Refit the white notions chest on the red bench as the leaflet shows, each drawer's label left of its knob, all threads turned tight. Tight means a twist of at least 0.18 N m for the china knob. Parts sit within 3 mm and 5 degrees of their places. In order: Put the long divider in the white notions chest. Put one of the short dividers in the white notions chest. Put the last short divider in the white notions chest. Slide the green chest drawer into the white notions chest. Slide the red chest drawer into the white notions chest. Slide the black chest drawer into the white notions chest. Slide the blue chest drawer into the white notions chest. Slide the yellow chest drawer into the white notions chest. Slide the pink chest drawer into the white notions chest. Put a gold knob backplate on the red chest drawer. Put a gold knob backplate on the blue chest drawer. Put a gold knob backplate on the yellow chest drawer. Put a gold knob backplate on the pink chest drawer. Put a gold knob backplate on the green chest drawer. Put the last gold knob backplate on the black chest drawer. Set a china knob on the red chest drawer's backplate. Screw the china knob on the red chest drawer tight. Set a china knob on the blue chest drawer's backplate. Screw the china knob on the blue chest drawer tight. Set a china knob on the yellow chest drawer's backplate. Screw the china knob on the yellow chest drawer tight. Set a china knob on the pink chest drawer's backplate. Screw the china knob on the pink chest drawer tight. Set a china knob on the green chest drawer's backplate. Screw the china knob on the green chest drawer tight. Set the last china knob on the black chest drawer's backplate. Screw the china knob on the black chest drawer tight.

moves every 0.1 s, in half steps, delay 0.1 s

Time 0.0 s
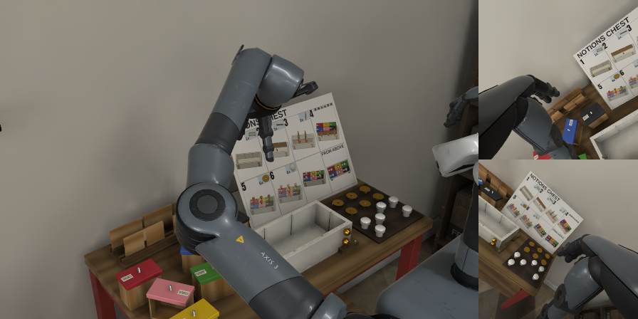C530 R634646533500600500437500578096t517487622i529606624m506607625r482607621e690661464 L504647514500600500562500422096t517513622i529394623m506393625r482393621e483625417

hold
R500494500 L500494500
R500482500e500482500 L500482500e500482500
R500472500e500472498 L500472500e498472500
R500474498e500474498 L500474498e498474500
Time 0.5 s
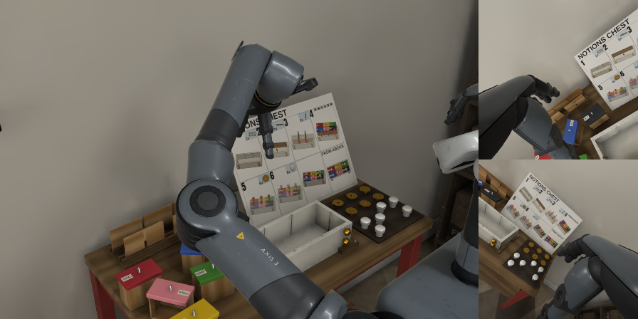C530 R634643533500600500437500578096t517487622i529606624m506607625r482607621e690659465 L504644514500600500562500422096t517513622i529394623m506393625r482393621e483624417

Re500488498 Le500488500
L500498500
hold
hold
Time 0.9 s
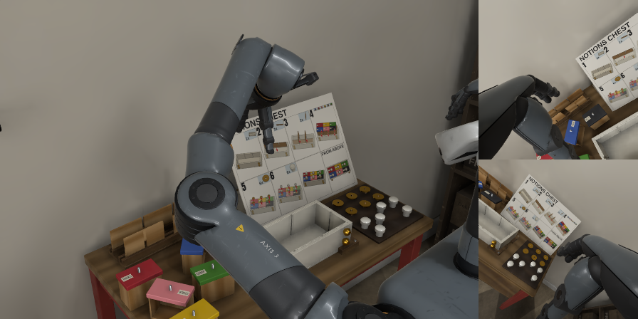C530 R634641533500600500437500578096t517487622i529606624m506607625r482607621e691656464 L504641514501600500563500422096t517513622i529394623m506393625r482393621e483620417

hold
B501500499
B508500490
B521500474
L498504506 B532499460
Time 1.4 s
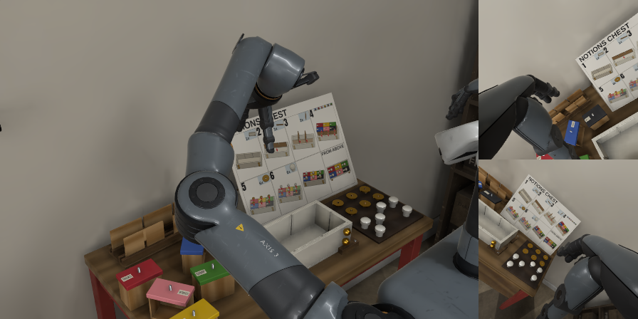C530 R634641533500600501438500578096t517487622i529606624m506607625r482607621e690656464 L504641515500600500562500421096t517513622i529394623m506393625r482393621e482620419

R498504510 B534499457
B526499469
hold
R502494488
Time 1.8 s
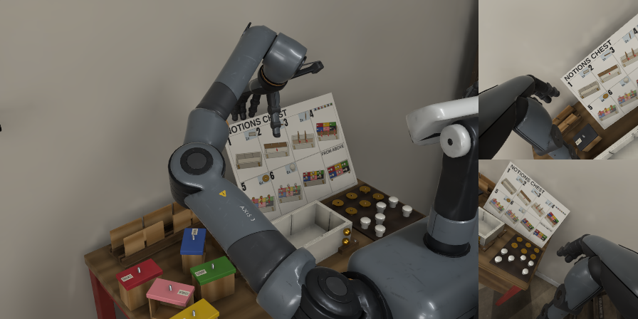C530 R642642540501600500447501585096t517487622i529606624m506607625r482607621e691656463 L511643537501600499553499415096t517513622i529394623m506393625r482393621e479620441

hold
hold
hold
L498506510
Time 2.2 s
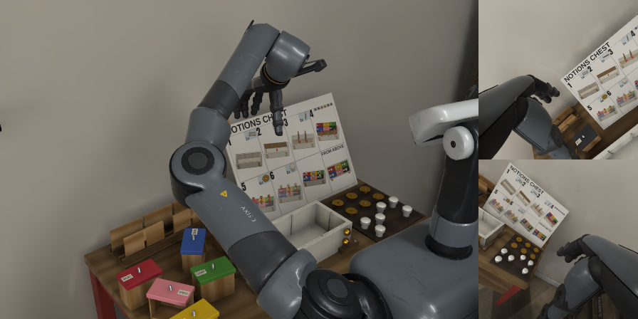C530 R642640537500600501447500585096t517487622i529606623m506607625r482607621e690655463 L511641534500600501553500415096t517513622i529394623m506393625r482393621e478620441

hold
hold
hold
hold
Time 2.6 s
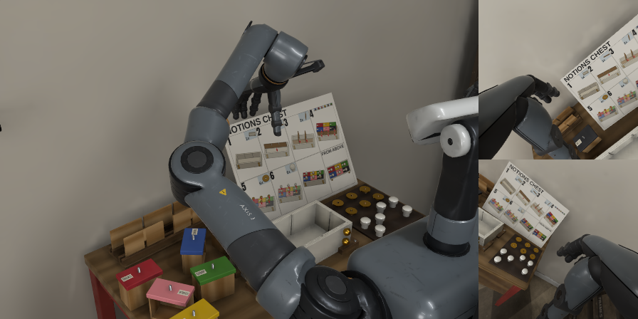C530 R642641539500600500447500585096t517487622i529606623m506607625r482607621e690655464 L511641535500600500553500415096t517513622i529394623m506393625r482393621e478620441

hold
R496504504500498500500
R490508504498492500500
R482514509498486502500e493508518
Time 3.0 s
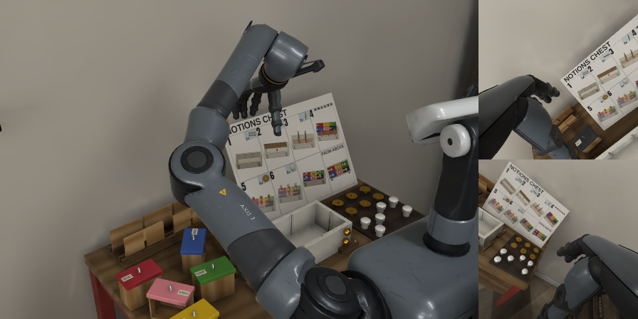C530 R642641539500600500446500584096t517487622i529606623m506607625r482607621e690655464 L511642535501600500553500415096t517513622i529394623m506393625r482393621e478620441

R472522515498482502500e491516524
R461530521496476502500e489512528
R453534523496470504500e487512532
R445536522498466504500e481516541
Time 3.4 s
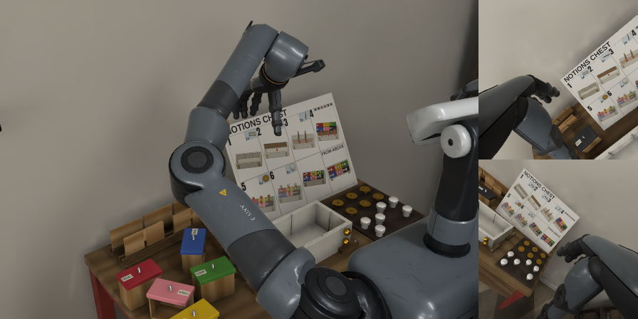C530 R636646542500600498435502576096t517487622i529606623m506607625r482607621e688657468 L511641535500600500553500415096t517513622i529394623m506393625r482393621e478620441

R437538522498462502500e477514547
R431538524498460502500e477508545
R427540522500460504500e475506545
R423538518502458504500e473506545
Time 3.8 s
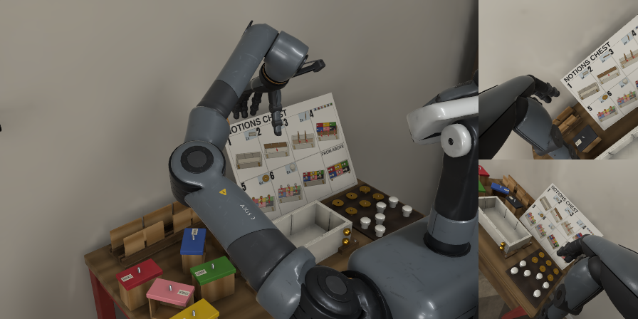C530 R623654547499600495416502555096t517487622i529606623m506607625r482607621e684660478 L511641535500600500553500415096t517513622i529394623m506393625r482393621e478620441

R425536516502458502500e473502543
R430532512502462502500e469496545
R434530510504464502500e473498537
R440526510506468500500e475492533
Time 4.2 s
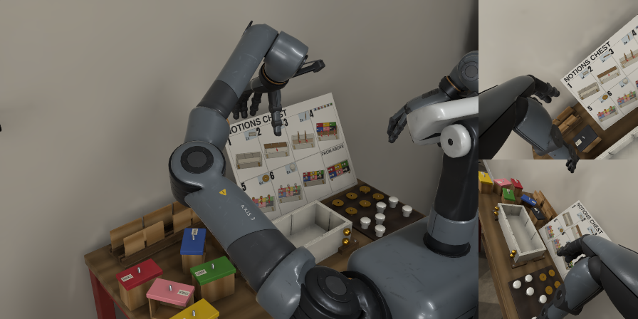C530 R607663551500600495404501527096t517487622i529606623m506607625r482607621e678659488 L511641535500600500553500415096t517513622i529394623m506393625r482393621e478620441

R448524506504472500500
R456520505504476502500
R464516505504478502500e485492518
R474514505504484500500e483490517
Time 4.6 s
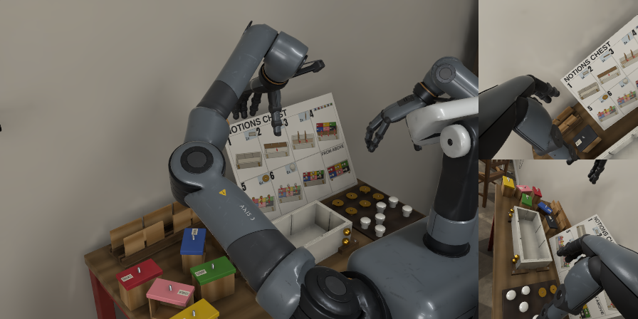C530 R596668554501600499400501505096t517487622i529606623m506607625r482607621e672657495 L511641535500600500553500415096t517513622i529394623m506393625r482393621e478620441

R482510503504488500500e492494510
R488506502e494496506
R494502500500498500500e496498504
hold
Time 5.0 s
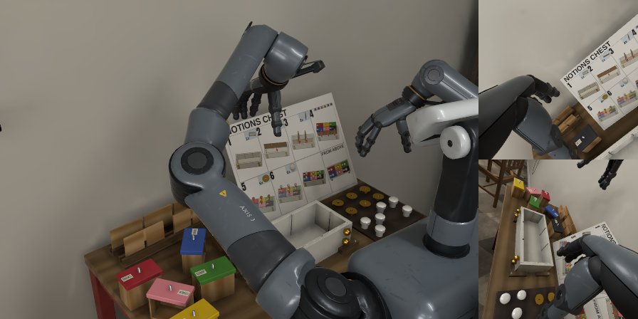C530 R591671555501600501400501496096t517487622i529606623m506607625r482607621e670656498 L511642535501600500553500415096t517513622i529394623m506393625r482393621e478620441

hold
hold
hold
hold
L504500498500500498500
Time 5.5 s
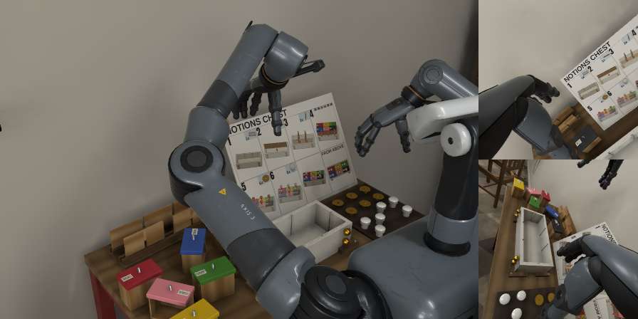C530 R591671555501600501400501495096t517487622i529606623m506607625r482607621e670655498 L511641535501600500553500415096t517513622i529394623m506393625r482393621e478620441

L510504498500500492500
L516506499500502486500
L522508497503502482500e492506494
L528508493503500476500e488504490
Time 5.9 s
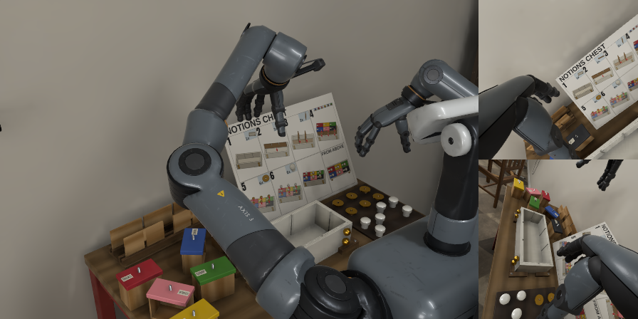C530 R591671555501600501400501495096t517487622i529606623m506607625r482607621e670655498 L514642535508600500552496415096t517513622i529394623m506393625r482393621e478621441

L536506491501500470500e486508488
L540502489501500462500e484512490
L546502485501500458500e480516487
L551498484500498452500e480516487
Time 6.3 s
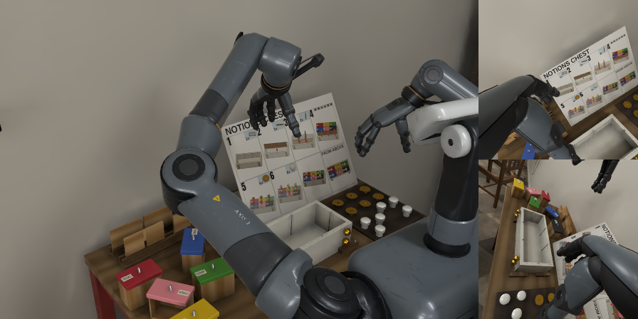C530 R591671555501600501400501495096t517487622i529606623m506607625r482607621e670656498 L523643533532595501550484415096t517513622i529394623m506393625r482393621e475623439

L553490480498496446500e479516483
L555480476494492440500e479518483
L553470474490490434500e477520481
L549462474488488430500e477524481
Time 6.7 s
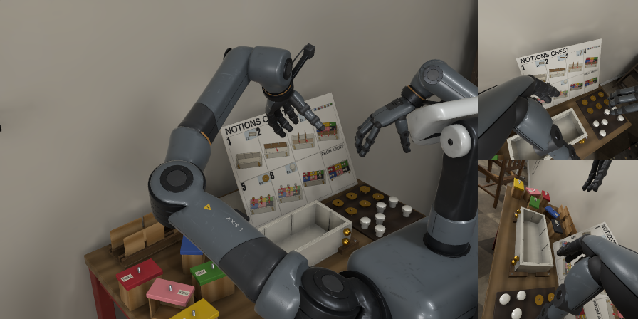C530 R591671555501600501400501495096t517487622i529606623m506607625r482607621e670656498 L536639528568573501542461418096t517513622i529394623m506393625r482393621e470626436

L541452473482486425500e475522475
L531440475476484421500e475520471
L519432479473480417500e475524471
L505428484467478415500e475528469
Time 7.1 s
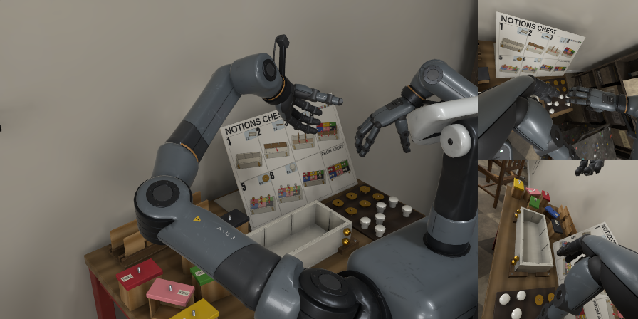C530 R591671555501600501400501495096t517487622i529606623m506607625r482607621e670655498 L546626522597524503520431430096t517513622i529394623m506393625r482393621e465631431

L484424492461476413500e477526469
L466426501453476408500e475526463
L448432510447474404500e477526463
L427440520441472402500e479526463
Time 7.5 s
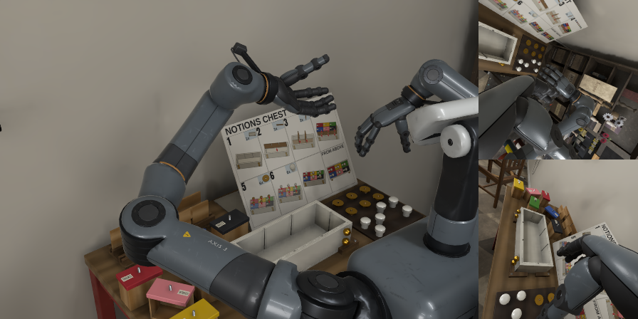C530 R591671555501600501400501495096t517487622i529606623m506607625r482607621e670656498 L541607522590463524476413458096t517513622i529394623m506393625r482393621e460636424

L409452531435470398500e481526463
L393468543425466390500e483524463
L384490550418462385500e485522466
L390512547419464387500e489516472
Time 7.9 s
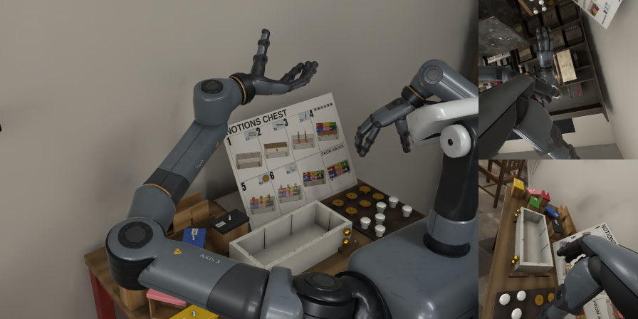C530 R591671555501600501400501495096t517487622i529606623m506607625r482607621e670656498 L518598532535438570420441487096t517513622i529394623m506393625r482393621e455641416

L403530537425464392500
L417542525431464398500
L432550514437464404500
L444556502443464410500e496508490
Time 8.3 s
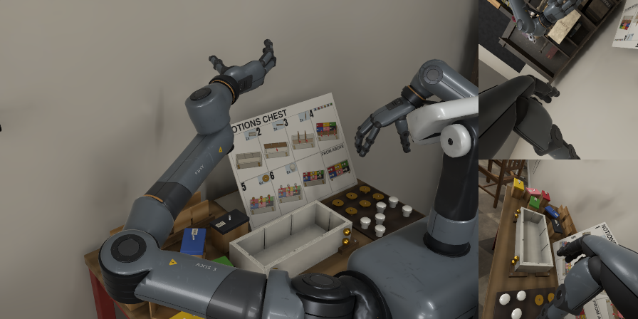C530 R591671555501600501400501495096t517487622i529606623m506607625r482607621e670655498 L495607540477484596403507478096t517513622i529394623m506393625r482393621e454643411

L452562490449464412500e498504492
L459564481453462416500
L465568471454460421500
L473572465456458425500
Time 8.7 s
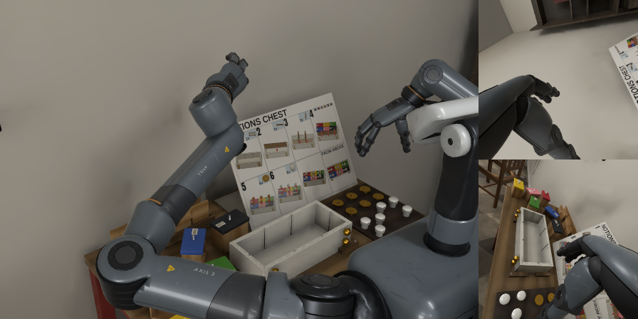C530 R591671555501600501400501495096t517487622i529606623m506607625r482607621e670655498 L485623537461544581433548442096t517513622i529394623m506393625r482393621e453644409

L477572459460456431500
L479572453464454439500
L480572447464454445500
L482564445468454451500
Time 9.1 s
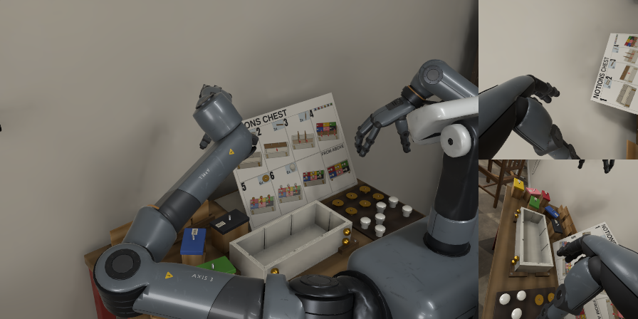C530 R591671555501600501400501495096t517487622i529606623m506607625r482607621e670655498 L480641527471582550484547413096t517513622i529394623m506393625r482393621e452646406

L484562445469454459500
L486558446471456465500
L488550448475458471500
L490544450479460477500
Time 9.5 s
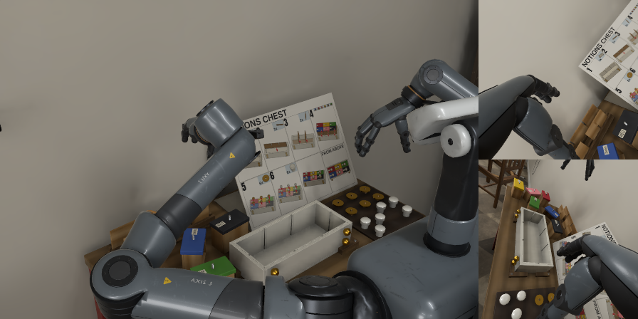C530 R591671555501600501400501495096t517487622i529606623m506607625r482607621e670655498 L477655514487597522527525407096t517513622i529394623m506393625r482393621e452647404

L490538452481466481500
L491532458482470485500
L493524464484474490500
L495518472488480492500
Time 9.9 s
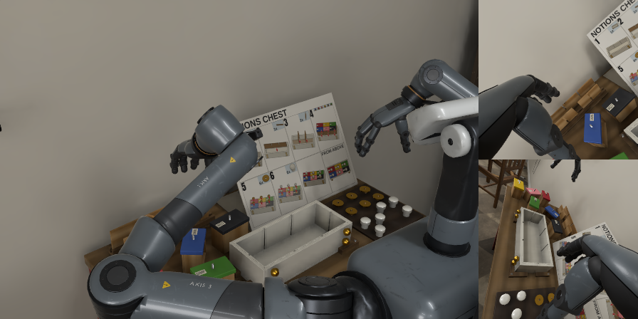C530 R591671555501600501400501495096t517487622i529606623m506607625r482607621e670655498 L475663503497600506552507415096t517513622i529394623m506393625r482393621e451647401

L495514480492486494500
L496510486494490496500
L498504492
hold
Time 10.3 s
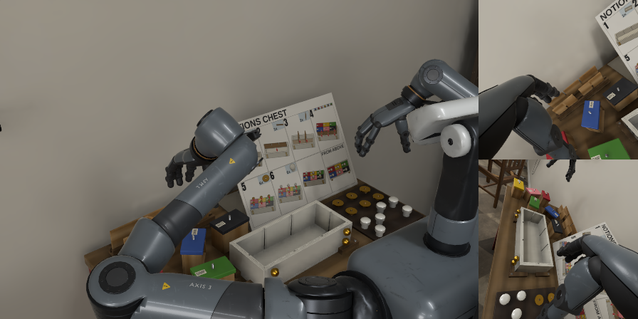C530 R591671555501600501400501495096t517487622i529606623m506607625r482607621e670655498 L474666499500600500561500420096t517513622i529394623m506393625r482393621e451647400

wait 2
Rr500499500
Rr502482501
Rr504452490
Rr505438462
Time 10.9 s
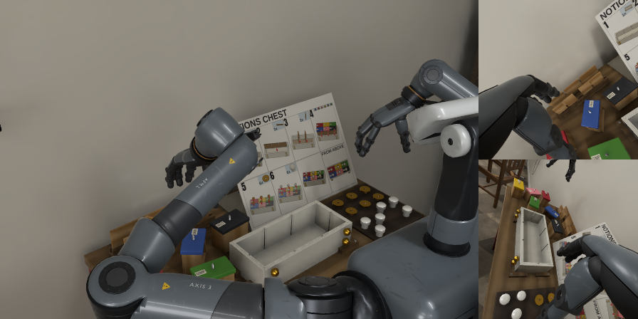C530 R591671555501600501400501495096t517487622i529606623m506607625r483595622e670655498 L474666498500600500560500420096t517513622i529394623m506393625r482393621e451647400

Rr503457451
Rr501483462
Rr500497480
Rr500500492
